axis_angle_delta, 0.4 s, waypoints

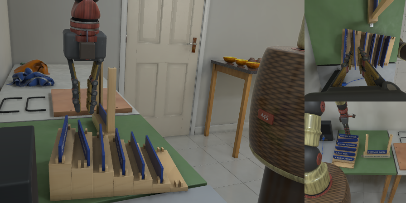R 692 -81 998, 1 -13 -99, -100 -8 0, 17. Camera 731 587 1207, -30 -91 -28, -95 29 7

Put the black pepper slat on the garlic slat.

position: 0.4 0.6 -6.7; rotation: 0.43 -0.51 -0.75 0.7
